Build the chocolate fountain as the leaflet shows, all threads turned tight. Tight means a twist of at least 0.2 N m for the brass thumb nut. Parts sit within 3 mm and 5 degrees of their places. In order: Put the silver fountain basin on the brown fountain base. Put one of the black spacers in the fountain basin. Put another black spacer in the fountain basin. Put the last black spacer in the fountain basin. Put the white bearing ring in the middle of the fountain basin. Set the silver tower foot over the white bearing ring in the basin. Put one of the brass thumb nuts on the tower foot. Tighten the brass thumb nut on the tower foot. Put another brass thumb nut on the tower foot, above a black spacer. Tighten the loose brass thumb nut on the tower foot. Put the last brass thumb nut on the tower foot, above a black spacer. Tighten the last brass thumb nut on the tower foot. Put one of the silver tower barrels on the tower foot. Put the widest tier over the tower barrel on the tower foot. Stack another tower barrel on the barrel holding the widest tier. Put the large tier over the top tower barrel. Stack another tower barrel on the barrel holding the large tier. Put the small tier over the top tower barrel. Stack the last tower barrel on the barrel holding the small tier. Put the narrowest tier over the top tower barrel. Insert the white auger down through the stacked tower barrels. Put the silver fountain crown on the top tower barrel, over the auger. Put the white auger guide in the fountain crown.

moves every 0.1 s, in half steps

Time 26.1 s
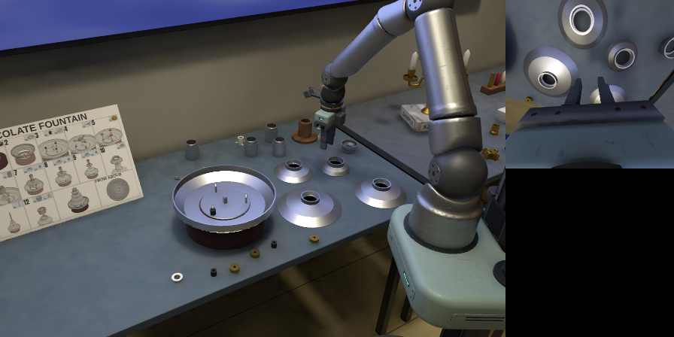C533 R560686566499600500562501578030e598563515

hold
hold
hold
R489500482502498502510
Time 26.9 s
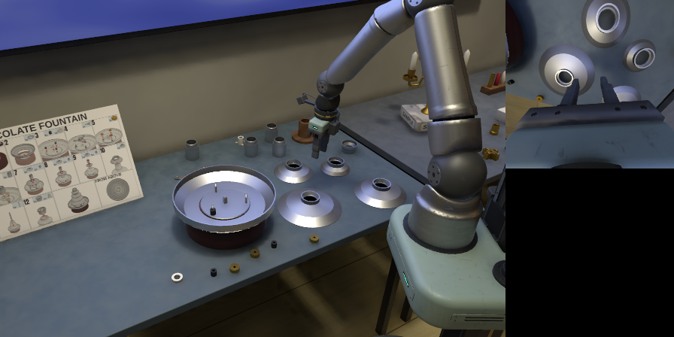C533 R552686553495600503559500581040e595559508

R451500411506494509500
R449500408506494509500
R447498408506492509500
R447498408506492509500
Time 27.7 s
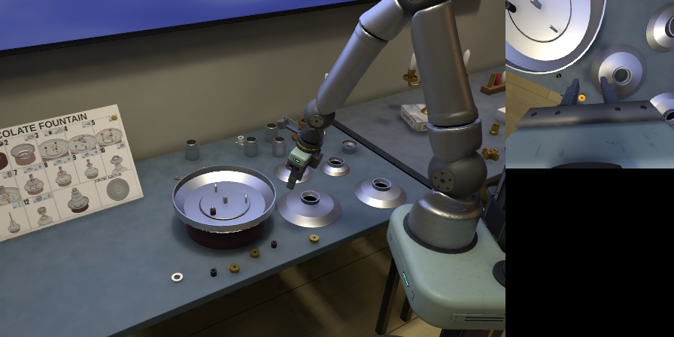C533 R528685510479597513550500587040e583550484

R449498410504492509500
R453498419504494509500
R458500426504494509500
R465516438502494509500
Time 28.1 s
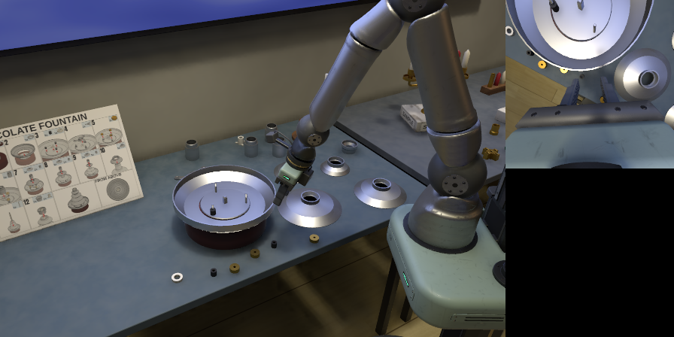C533 R518685493471595515545500589040e575549470

R474550454
R485578473502498502500e398548449
R494592489e387564453
R501586496e402566472
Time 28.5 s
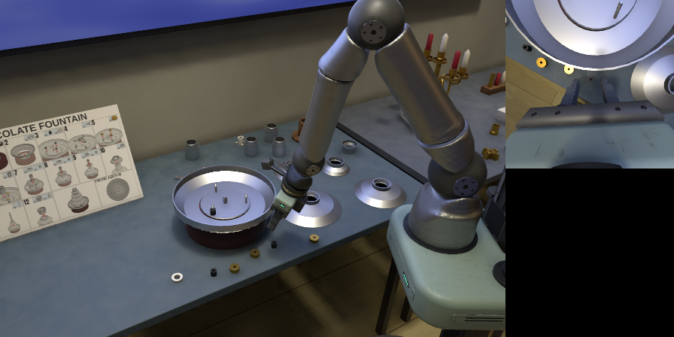C533 R515703488470594515544500590040e555559460

R500568502e427556488
R500544500e454538493
R502520500e480518496
Re496504499
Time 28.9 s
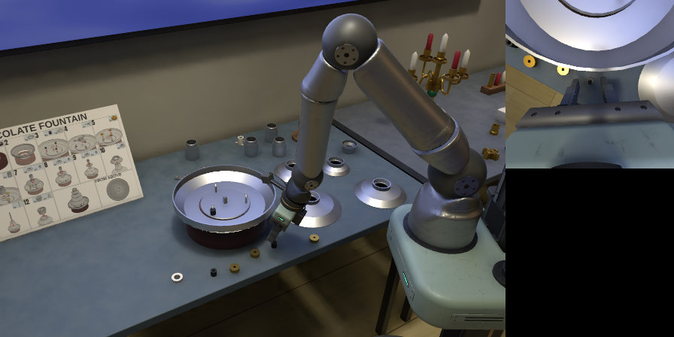C533 R515711488470594515544500590040e544568458

hold
hold
hold
hold
R498500500
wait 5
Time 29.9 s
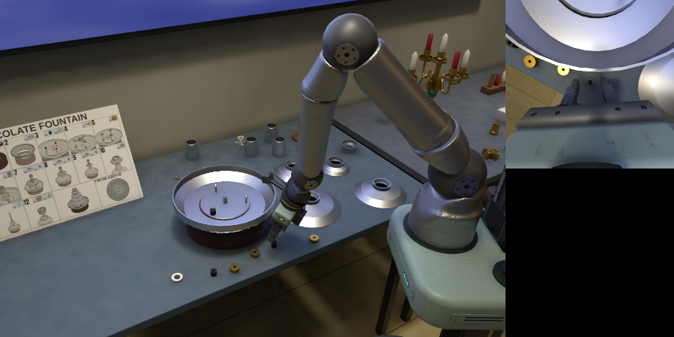C533 R515711488470594515544500590040e544568458

R500512500
R500524500
R500530500
R500530498
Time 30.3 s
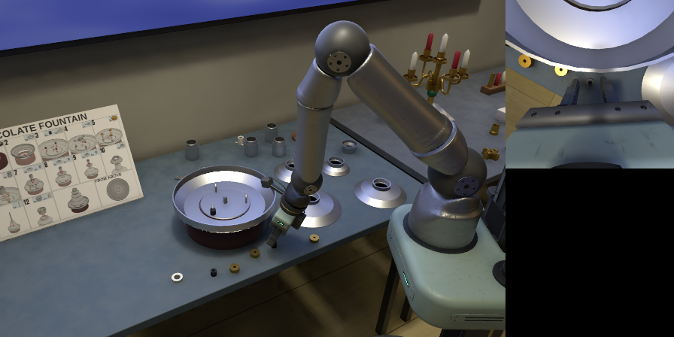C533 R515715488470594515544500590040e540572458

R500526498
R500520500
R500510500
R500504500
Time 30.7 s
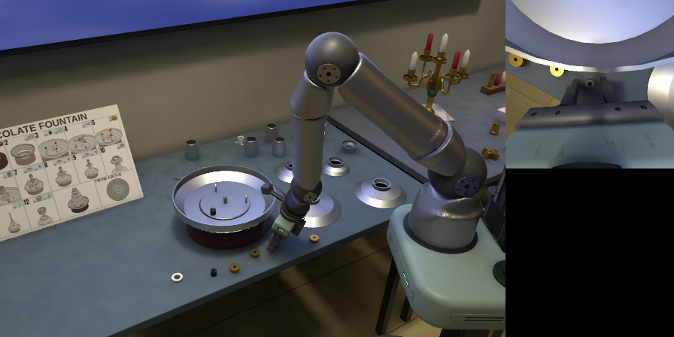C533 R515719488470594515544500590040e536576457

hold
hold
R500500500502500500460
hold
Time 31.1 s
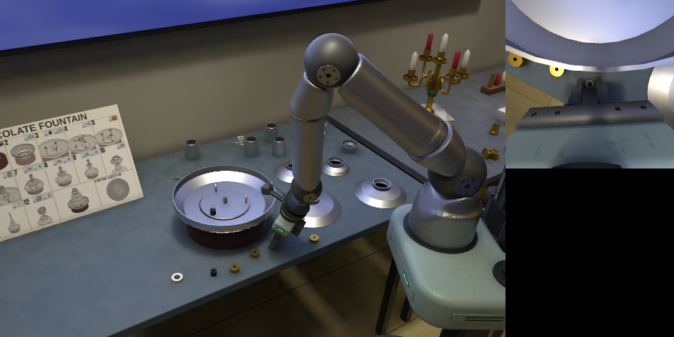C533 R515719488469594516544499590015e536577456

hold
hold
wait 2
R500480500
R500456500
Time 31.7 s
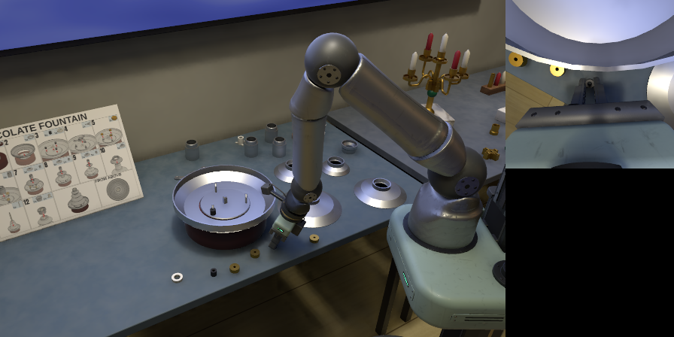C533 R515718488469594516544499590014e537575456

R502430500
R500414500
R500402500
R498398502498500500500
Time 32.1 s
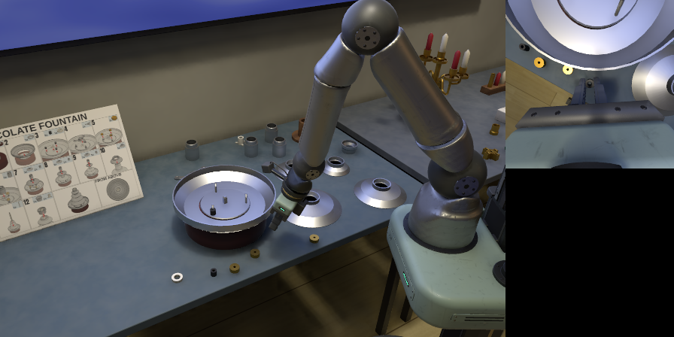C533 R515699488469594516544499590014e555559459

R487408516
R470424537500500500500
R451458560
R440490576
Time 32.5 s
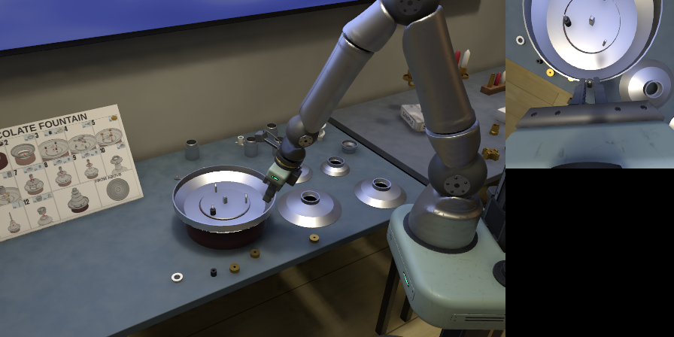C533 R509683495469594516544500590014e572551471

R435508581
R440514574
R459524551
R478532526
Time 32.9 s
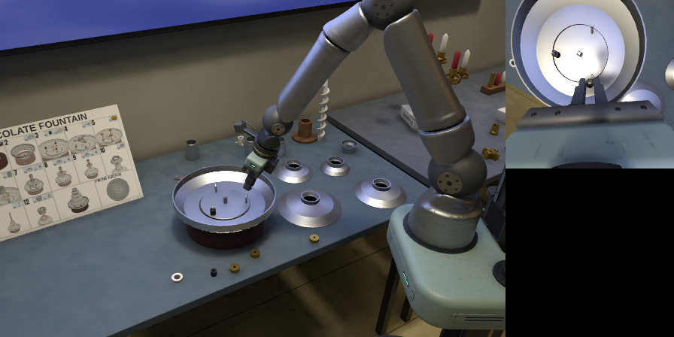C533 R497686510470594515544500590014e565558485

R492522511
R497506504
hold
hold
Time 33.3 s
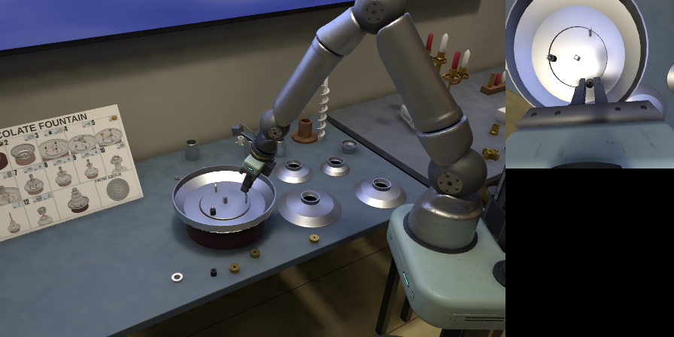C533 R496689512469594515544500590014e563560486

hold
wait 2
R500508500
R500518500
R500524500
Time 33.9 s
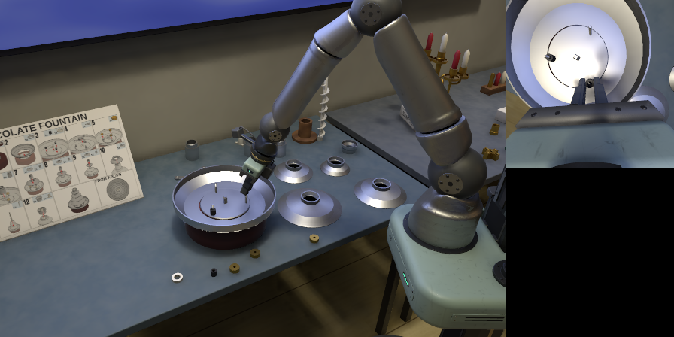C533 R495691512469594515544500590014e561561486

R500528500
R500530500
R500530500
R500526500
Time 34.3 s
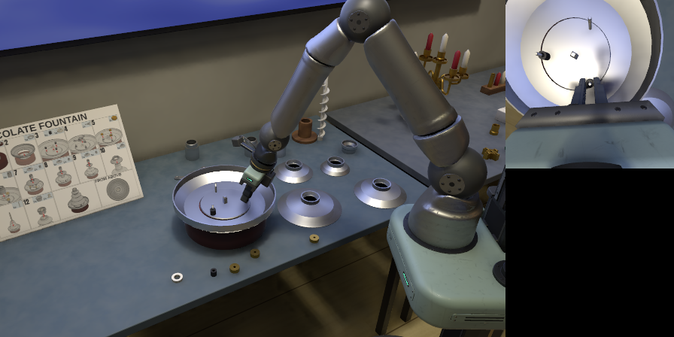C533 R496698512469594515544500590014e556564486

R500520500
R500512500
hold
hold
R500502500500500500516
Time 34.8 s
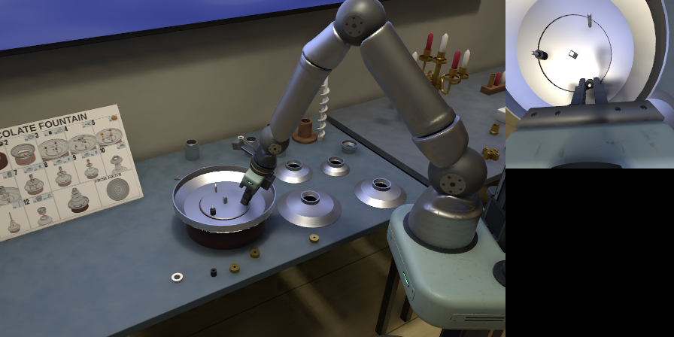C533 R495700512469594515544500590014e554566486

hold
hold
hold
hold
hold
